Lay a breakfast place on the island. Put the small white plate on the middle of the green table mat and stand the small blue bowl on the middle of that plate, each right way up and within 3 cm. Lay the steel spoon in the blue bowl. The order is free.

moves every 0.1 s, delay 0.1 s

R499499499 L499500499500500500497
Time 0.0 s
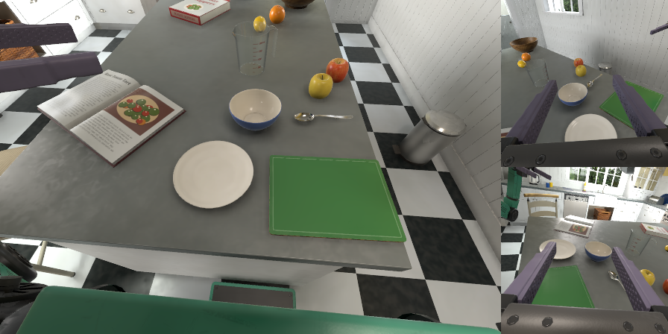C555 R583536301410513541540493591080e608572227 L459523303575519563565497424080e404582255

L499504500498500500500
L497511502494501499492
L496520504489501497500
L494529506484501496495
L493534507481502497500
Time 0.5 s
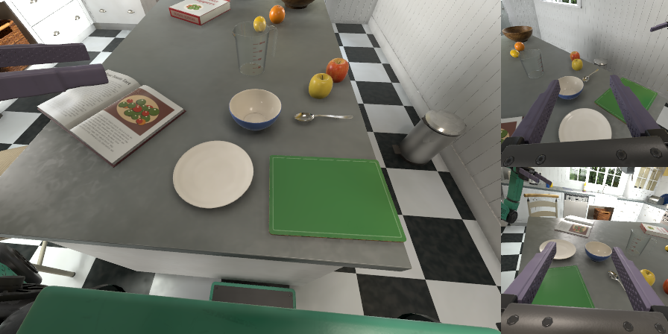C555 R583536301410513541541493591080e608572227 L458530305576524560564486424068e405584254

L493535507480502497494
L493535507480502496500
L493534507481501496495
L494534506481501497500
L494534506481502497494
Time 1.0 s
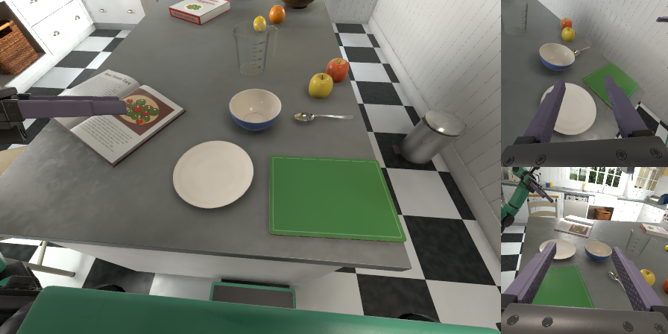C555 R583536301410513541541493591080e609572227 L455548309581538546559456433056e407589248

L493534506481502497500
L493534507481502497495
L494533507480502496500
L494533506480501496495e492492494
L493533506481501497500e490489494
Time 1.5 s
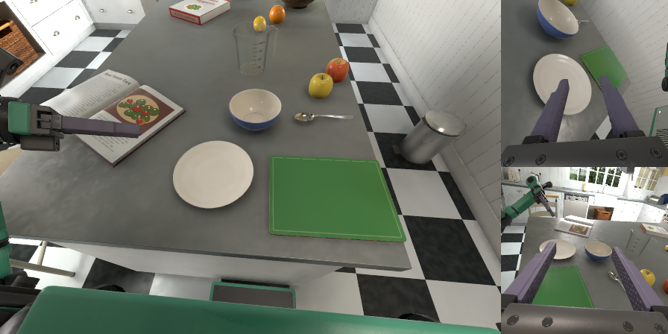C555 R583536301410513541541493591080e609572227 L452567313585545526552430451041e407589245

L493532506482502497494
L493532506481502497500
R500500499 L493532507481501497495
L494532507481501497500
L494531506481502497497e494490512
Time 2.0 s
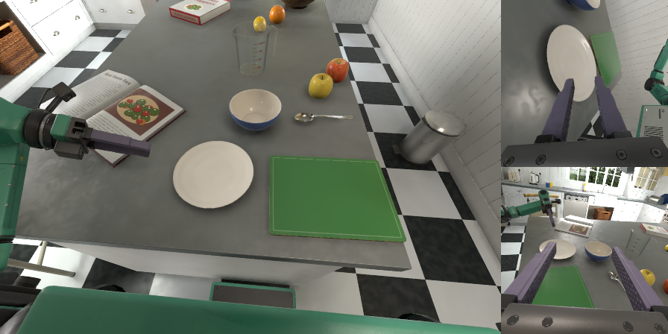C555 R583536301410513541541493591080e609572227 L448585317589546507546414478029e403585246

L494527505484501497500e494489512
L495521504488500498500
L497512502493500499500
L499504500497500500500
hold
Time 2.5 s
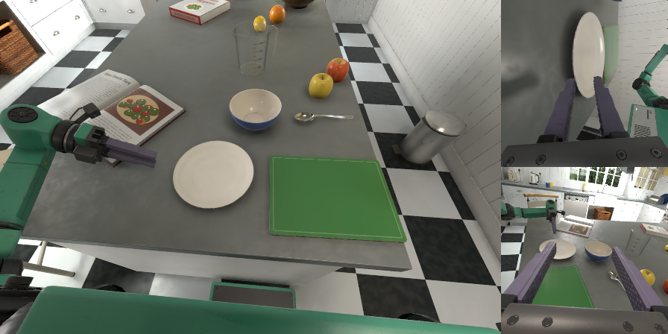C555 R583536301410513541541493591080e609572227 L446596319591542495542409497026e402581251

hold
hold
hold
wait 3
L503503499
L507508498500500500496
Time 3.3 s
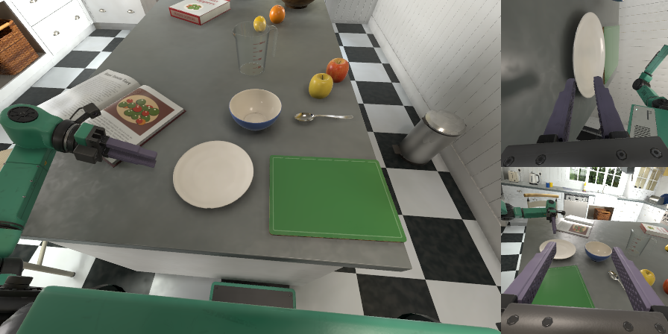C555 R583536301410513541541493591080e609572227 L446596319590542495542409498026e402581252

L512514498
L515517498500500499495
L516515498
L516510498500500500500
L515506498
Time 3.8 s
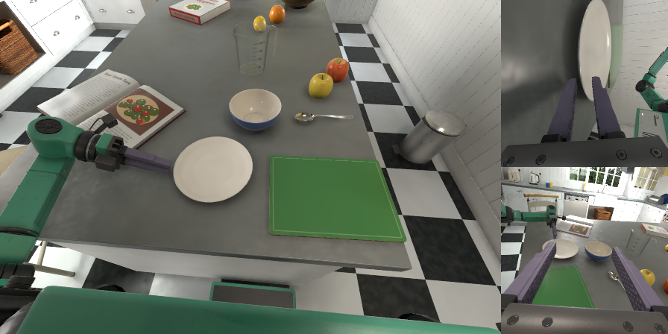C555 R583536301410513541541493591080e609572227 L453603319591542495542409498021e404585250

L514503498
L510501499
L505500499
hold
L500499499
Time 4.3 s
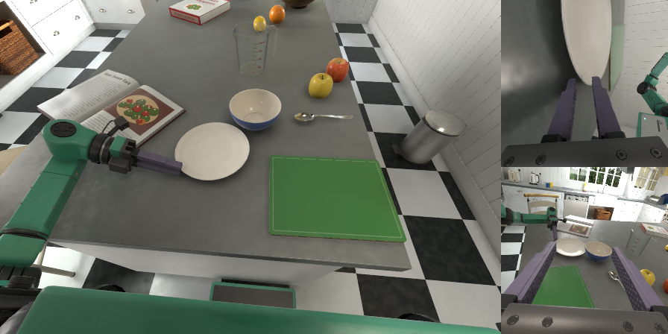C555 R583536301410513541541493591080e608572227 L458605319591542495542409498021e406587250

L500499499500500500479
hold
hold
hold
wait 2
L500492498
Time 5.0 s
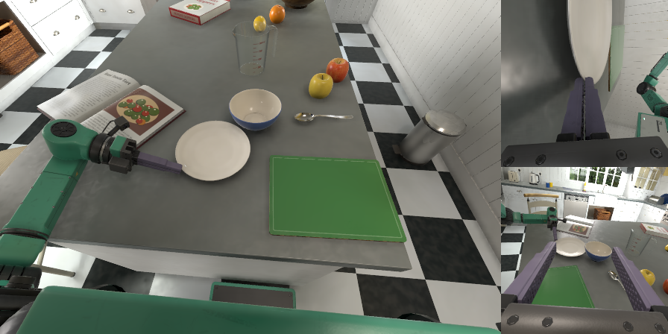C555 R583536301410513541541493591080e608572227 L459605319591542495542409498002e406587250

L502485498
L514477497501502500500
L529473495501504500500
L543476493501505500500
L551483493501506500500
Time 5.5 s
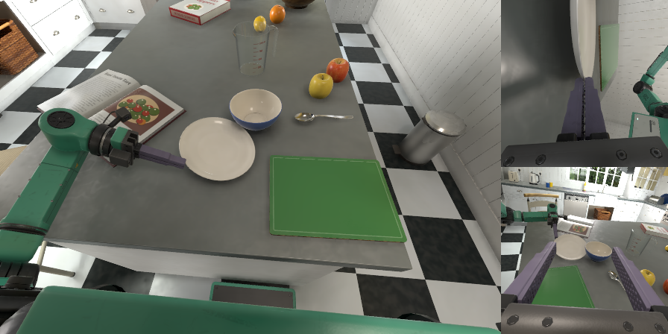C555 R583536301410513541541493591080e609572227 L465596318590543493543410497002e406586252

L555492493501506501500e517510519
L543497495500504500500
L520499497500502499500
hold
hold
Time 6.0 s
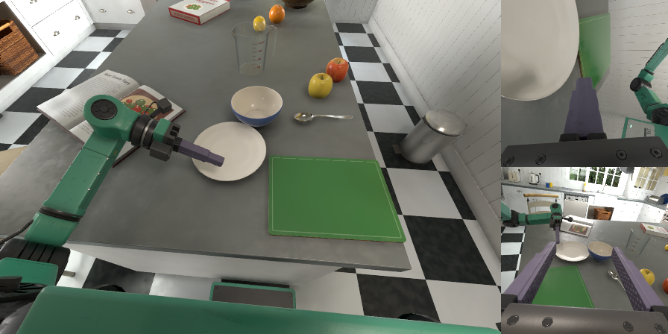C555 R583536301410513541541493591080e608572227 L486592315589544486543410493000e411589259

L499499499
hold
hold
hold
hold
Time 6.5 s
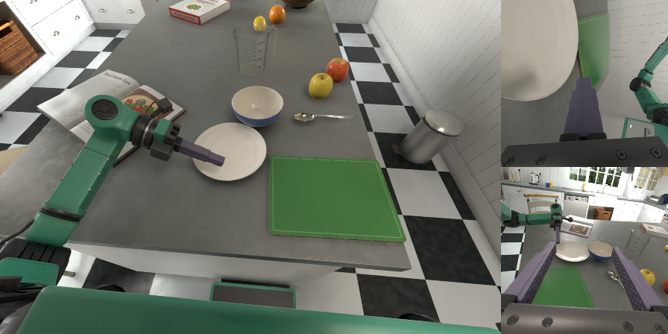C555 R583536301410513541541493591080e608572227 L487592315589543486543410493000e411589259

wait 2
L491498503500499500510
L482496508500497500500
L472494515500495500500
L465494519500493500506
L461496521500493499500
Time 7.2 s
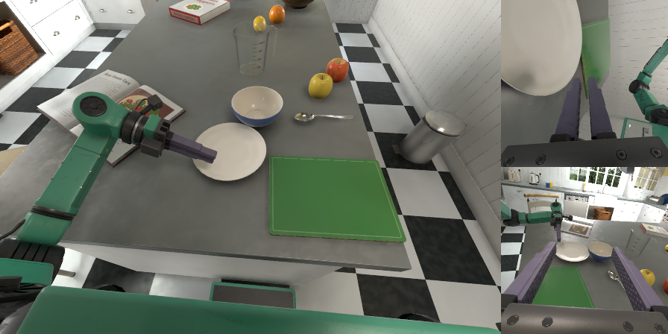C555 R583536301410513541541493591080e608572227 L480591319590543489543410495010e409587259

L460501520500493499507
L462507520500493500500
L465512519500493500503
L472513516500494500500
L480512510500495500500
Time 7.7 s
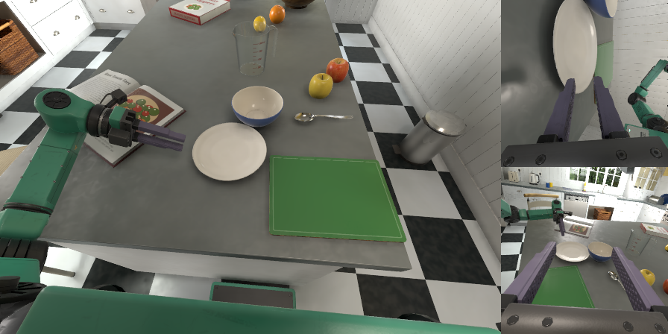C555 R583536301410513541541493591080e608572227 L460593330591542501542409501026e406583259

L490507504
L497502501
hold
hold
L504504499
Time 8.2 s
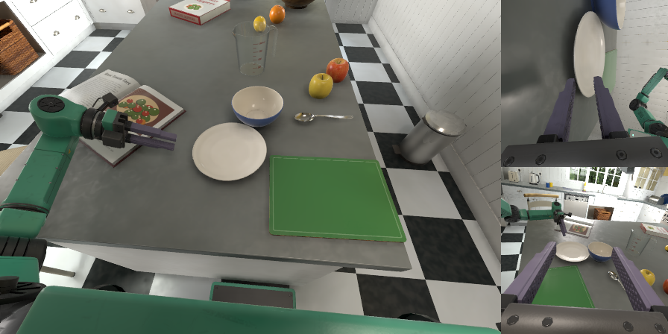C555 R583536301410513541541493591080e608572227 L455596333591542505542409502026e406583260

L508509499501500500496
L513514500
L516517501500500500495
L518514500
L518510500
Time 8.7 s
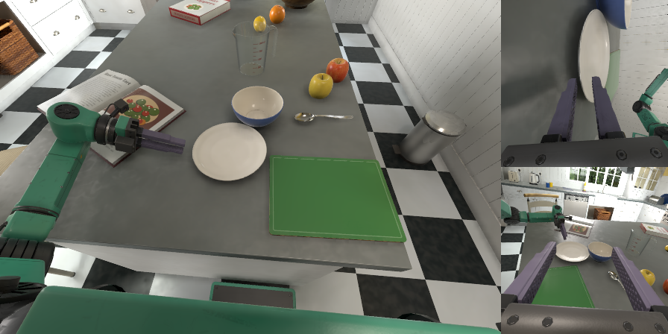C555 R583536301410513541541493591080e609572227 L460602334591542505542409502021e408585259

L517505500e508508501
L515503500
L510501500
L506500499
hold
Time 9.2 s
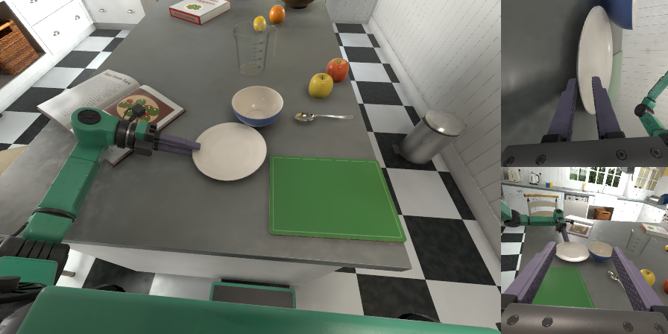C555 R583536301410513541541493591080e609572227 L468605334591542505542409502021e411588260

hold
L501500499500500500479
hold
hold
L501498500
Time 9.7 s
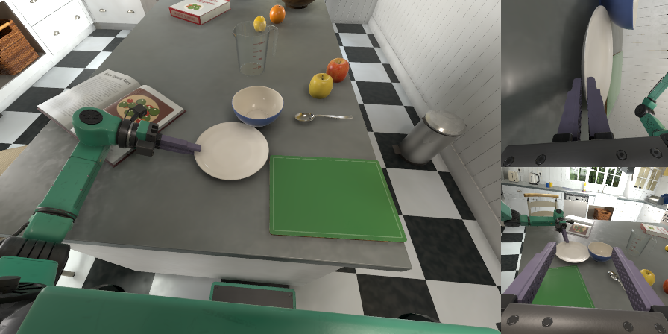C555 R583536301410513541541493591080e609572227 L468605334590543504543410502005e412589260

hold
L499497499
hold
hold
hold
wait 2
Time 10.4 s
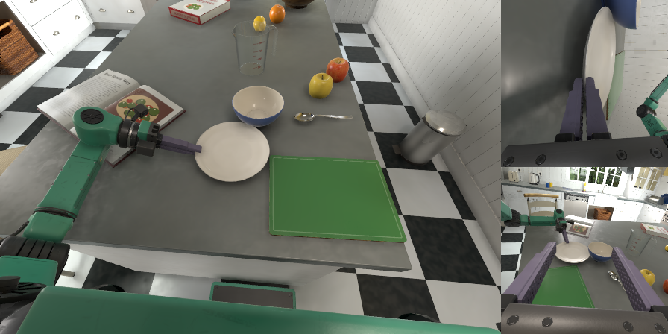C555 R583536301410513541540493591080e608572227 L468605334590544504544410503004e411588260

L499497498
hold
L500497499
hold
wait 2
L499495493
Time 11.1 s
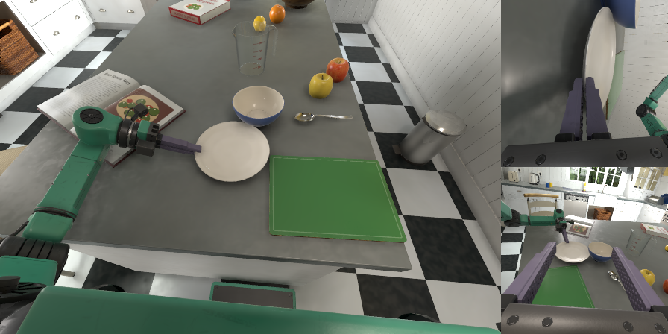C555 R583536301410513541541493591080e608572227 L468605334590544504544410502004e411588260

L498491487
L497487479
L498485473
L508483471
L521482472500501499500
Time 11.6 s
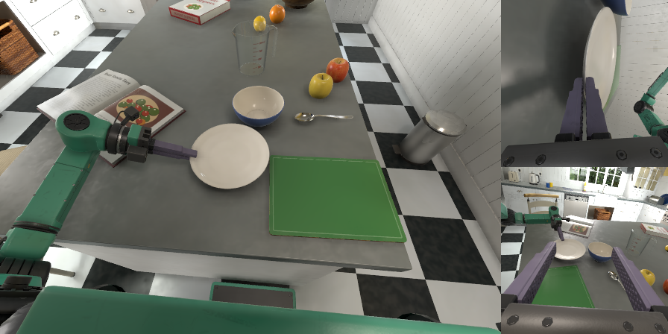C555 R583536301410513541540493591080e609572227 L468600325590543505543410502004e407588252

L533483477500502499500
L542485482500502499500
L546488484e510509505
L547490484e513511507
L547494485500502498500
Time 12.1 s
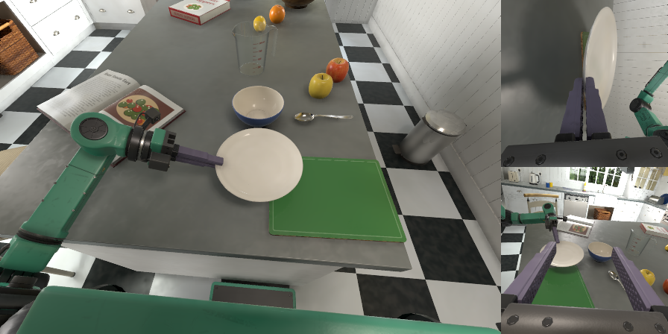C555 R583536301410513541541493591080e608572227 L488593314589545504545411502004e407589248

L548497485
L548501486501502499500
L548504487
L548506488
L546507488500501498500
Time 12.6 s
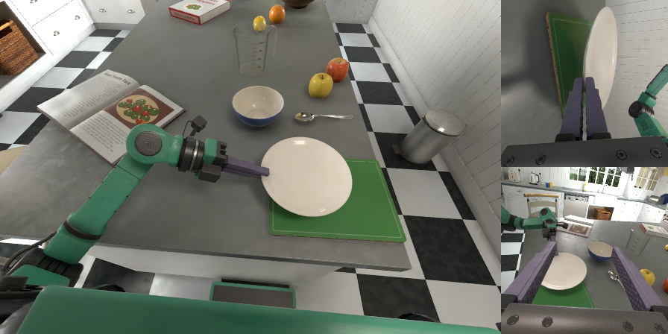C555 R583536301410513541541493591080e608572227 L513594307589545502545411500004e415594255

L537506490500502499500e524512509
L527504492
L514501495
L504499498
hold
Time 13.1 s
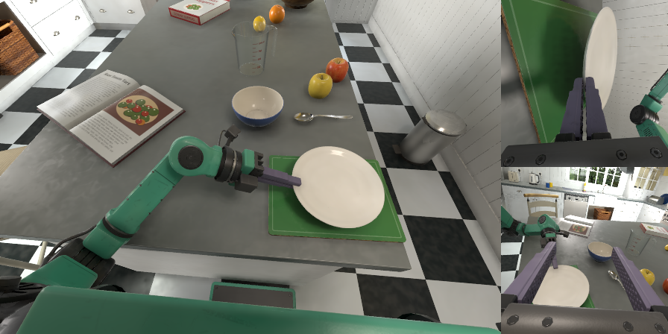C555 R583536301410513541541493591080e608572227 L528597304589545501545411500004e424598260

L499498499500500498500
hold
hold
hold
L499498499500500498500
L498503499499500499500
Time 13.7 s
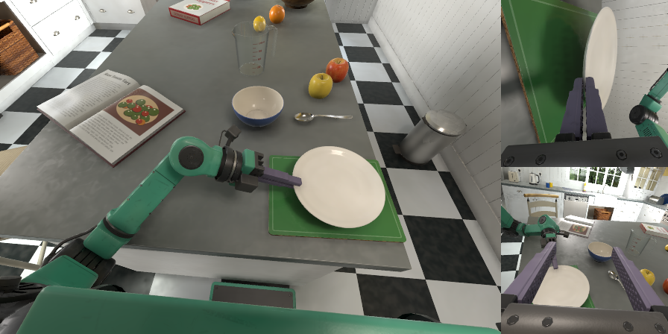C555 R583536301410513541541493591080e608572227 L528597304589545501545411500004e424598260

L498511498498500501500
L498515498497500502500
L498512499
L499507499
L499503499
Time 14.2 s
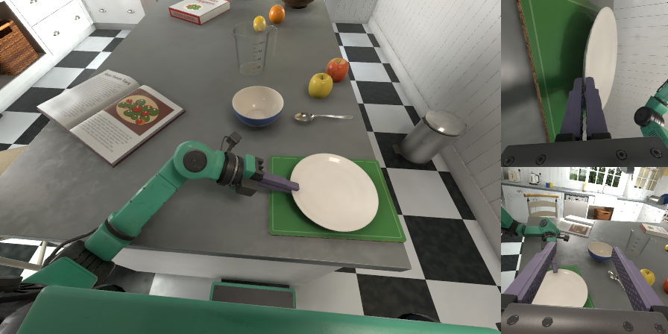C555 R583536301410513541541493591080e608572227 L528603303588548499548412503004e424599259

L499500499500500499510
hold
L499498499
hold
hold
hold
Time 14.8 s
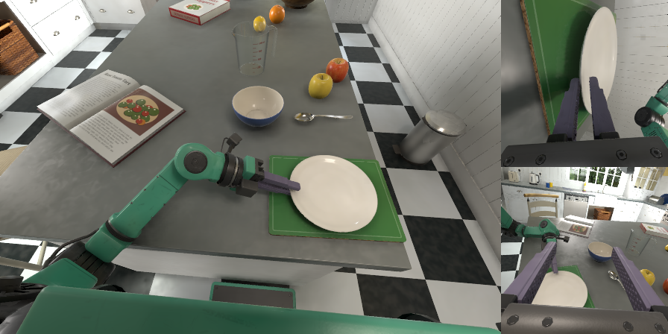C555 R583536301410513541541493591080e608572227 L528604304588547499547412503014e424599258

hold
hold
hold
L499500499
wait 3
R491505504500499498500
R482511510500498495494
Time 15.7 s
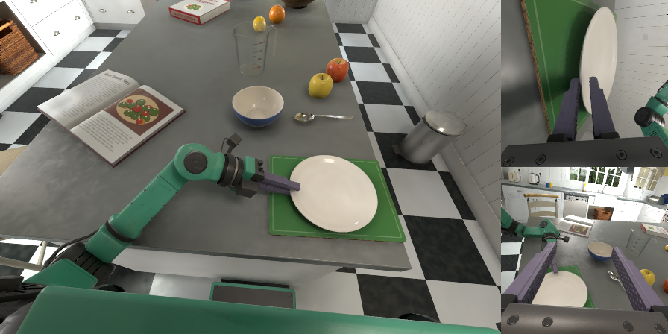C555 R582536301410513541540493591080e608572227 L528604304588547499547412503014e425599258

R472517517500496492500
R466522522500495490490
R463525524500495490500
R463525524500495490495
R465523522500496490500
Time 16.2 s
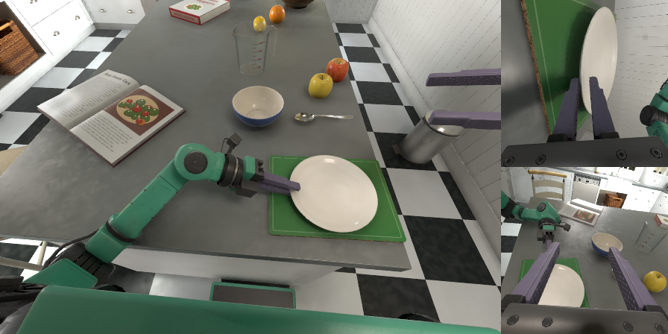C555 R567547312410528533531488594065e610568230 L528604304588547499547412503014e425599258

R469521521500497491500e505477514
R470522521500497491496e498497526
R468523523501496490500e490514538
R463524525501495489496
R462525526500495489500
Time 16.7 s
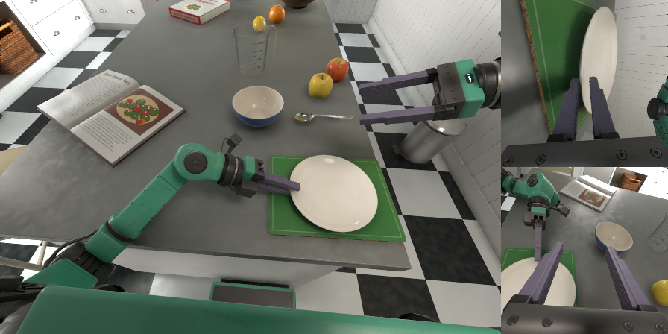C555 R550560325414543526520483596057e610563241 L528604304588547499547412503014e424599258

R462525525500495489496
R463524524500495489500
R463524524500496489495
R463525525500496489500
R463525525500495489496
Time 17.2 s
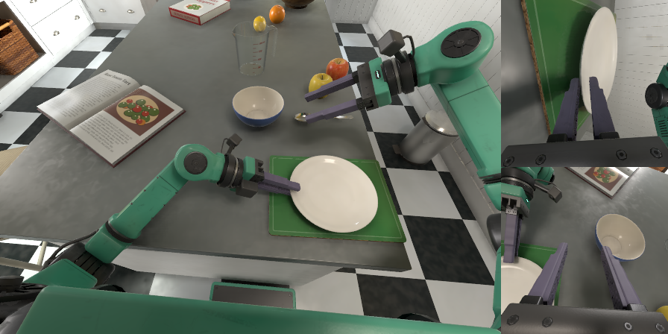C555 R531574338422560517507481598048e599567263 L528604303588547499547412503014e425599258

R463525525501495489500
R467522522501496490500
R475516517501497492500
R484509510501499495500
R493503504
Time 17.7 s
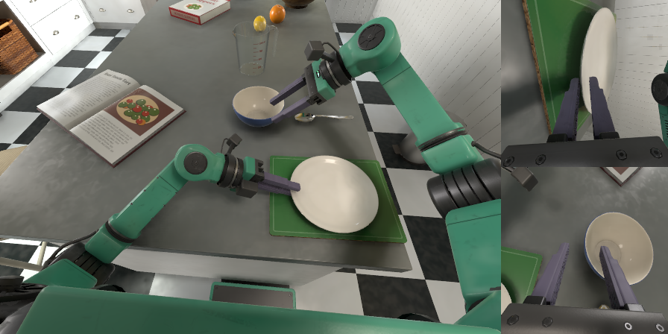C555 R515585349432572511496481598044e584565279 L528604303588547499547412503014e425599258

R499500500500500499497
R501499499500500500500
hold
hold
hold
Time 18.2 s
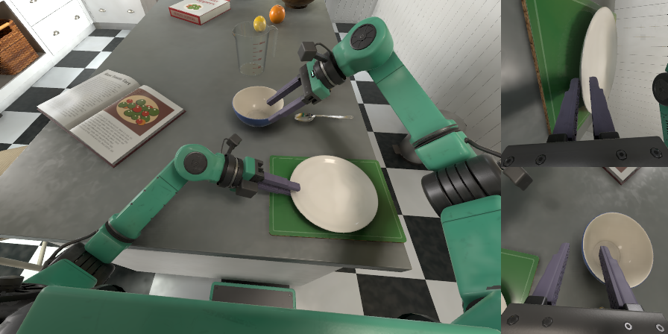C555 R514586350432573511496481598041e582564280 L528604303588547499547412503014e425599258

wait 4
R499498498
hold
hold
hold
R498505500
R494511501500500500496
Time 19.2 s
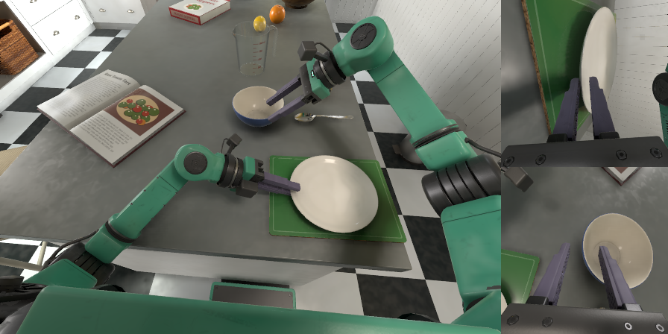C555 R514586350432573511496481598041e582564280 L528604303588547499547412503014e425599258

R490518502
R488523502500500500493
R487523502
R487518501
R490511500
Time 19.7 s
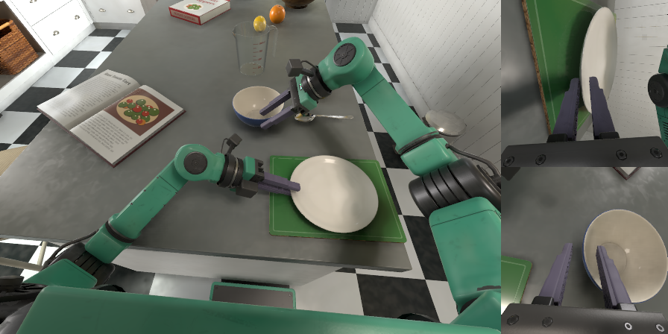C555 R509595352432573511496481598034e579567281 L528604303588547499547412503014e425599258

R495505500
R498501499
hold
hold
R500499499500500500466
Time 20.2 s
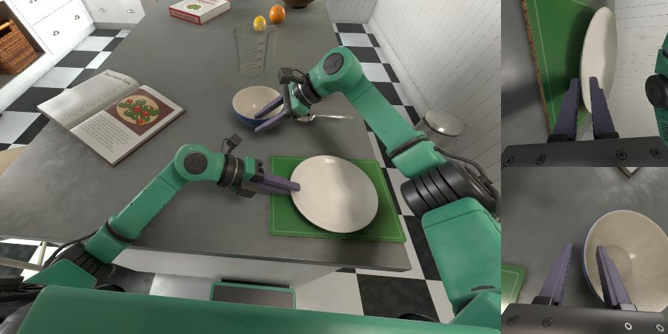C555 R506599352432573511496481598034e577569281 L528604303588547499547412503014e425599258

hold
hold
hold
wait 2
R500492499
R501484497
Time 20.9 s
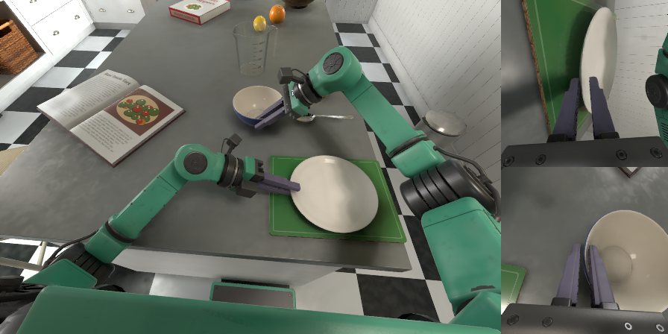C555 R506599352432573511496482598011e577569281 L528604303588547499547412503014e425599258

R506472489
R513464478502500501500
R520463468
R524468462
R527479457
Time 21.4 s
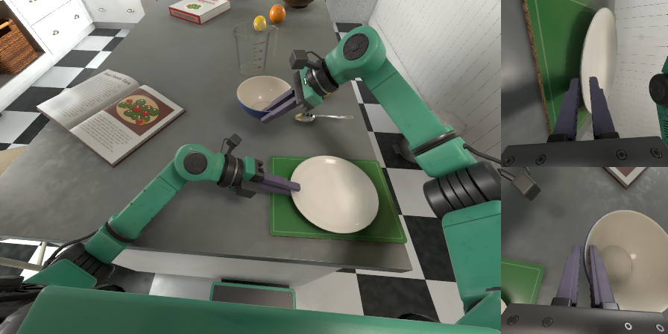C555 R511586344432573512497481598011e585566277 L528604303588547499547412503014e425599257

R528488454
R529495453
R529498452
R529499452
R529499453
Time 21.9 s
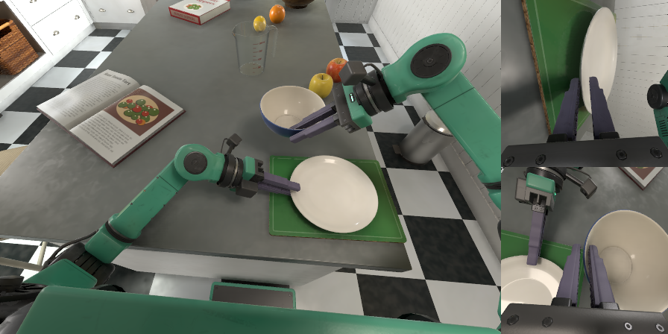C555 R526580321432572512497480598011e603565258 L528604303588547499547412503014e425599258

R527501456
R524502460
R521505462
R520510463501499499500e497429445
R521514465501500499500
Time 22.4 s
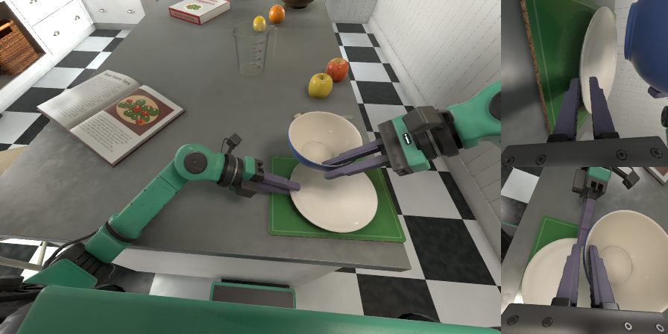C555 R539581299431572511496481598011e614545229 L528604303588547499547412503014e424599258

R520512471
R515511477
R508507487
hold
hold
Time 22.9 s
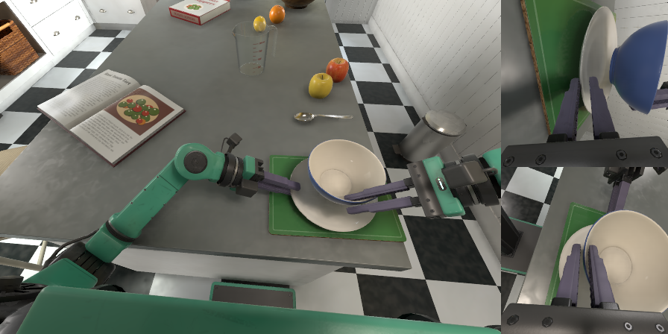C555 R548588286432572512496480598011e608527212 L528604304588547499547412503014e425599259

R499498499
R499500499
R499508499
R500516500
R500517501
